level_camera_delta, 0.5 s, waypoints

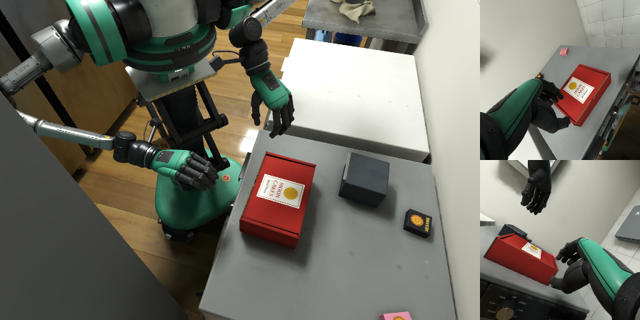R -82 598 400, 69 69 -21, 63 -72 -28, 40, tips 15 19 124, 21 74 125, 4 74 125, -12 75 122, -27 77 109. L 67 509 498, -4 100 -6, -70 1 71, 40, tips 15 -19 125, 21 -75 125, 4 -74 125, -13 -75 122, -28 -76 109. Base. Camera 720, 0 79 61, 100 0 0

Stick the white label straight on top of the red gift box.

done
